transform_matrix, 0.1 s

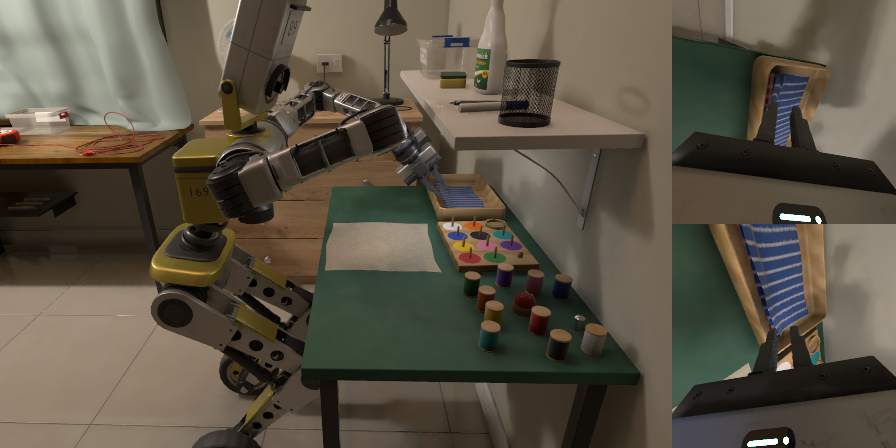R 521 94 797, 67 -4 -74, 74 -4 67, 18. L 532 282 796, 67 -4 -75, 74 -4 67, 19. Base. Camera 246 -1012 1212, -1 91 -42, 100 0 -3
right matrix: 0.061 0.742 0.668 0.521 0.998 -0.043 -0.044 0.094 -0.003 0.669 -0.743 0.797; gripper: 0.018
left matrix: 0.055 0.745 0.665 0.532 0.998 -0.042 -0.035 0.282 0.001 0.666 -0.746 0.796; gripper: 0.019
base: 0.000 0.000 0.000

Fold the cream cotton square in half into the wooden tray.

right matrix: 0.053 0.770 0.636 0.508 0.999 -0.041 -0.033 0.091 0.001 0.637 -0.771 0.799; gripper: 0.023
left matrix: 0.055 0.775 0.629 0.519 0.998 -0.046 -0.031 0.279 0.005 0.630 -0.777 0.796; gripper: 0.023
